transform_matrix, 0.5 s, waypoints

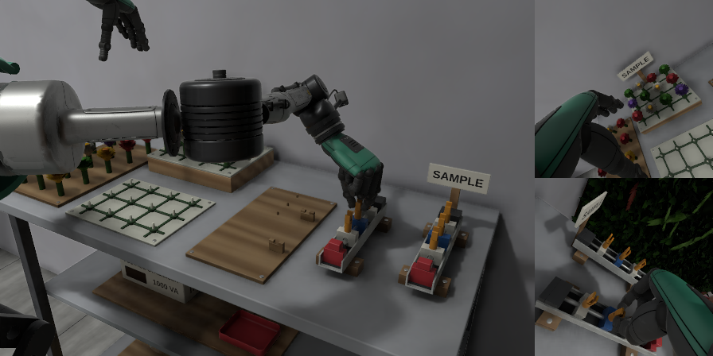R 519 -559 90, -2 -4 -100, -14 -99 5, 3, tips 15 33 124, 16 57 125, 6 45 62, -11 42 56, -22 42 51. L 494 -55 335, 0 0 -100, -100 0 0, 96, tips 15 12 123, 21 -106 124, 4 -106 125, -13 -107 122, -28 -104 102. Base. Camera -249 -764 514, 80 41 -43, 46 -89 -1
right matrix: 0.990 -0.138 -0.021 0.519 -0.139 -0.989 -0.044 -0.559 -0.014 0.047 -0.999 0.090; gripper: 0.003; thumb: 0.015 0.033 0.124; index: 0.016 0.057 0.125; middle: 0.006 0.045 0.062; ring: -0.011 0.042 0.056; little: -0.022 0.042 0.051
left matrix: 0.001 -1.000 -0.001 0.494 -1.000 -0.001 0.000 -0.055 0.000 0.001 -1.000 0.335; gripper: 0.096; thumb: 0.015 0.012 0.123; index: 0.021 -0.106 0.124; middle: 0.004 -0.106 0.125; ring: -0.013 -0.107 0.122; little: -0.028 -0.104 0.102
base: 0.000 0.000 0.000

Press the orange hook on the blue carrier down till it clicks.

right matrix: 0.989 -0.146 -0.006 0.522 -0.146 -0.989 -0.021 -0.547 -0.003 0.022 -1.000 0.117; gripper: 0.016; thumb: 0.015 0.025 0.125; index: 0.015 0.068 0.125; middle: 0.006 0.044 0.070; ring: -0.011 0.040 0.064; little: -0.022 0.040 0.057
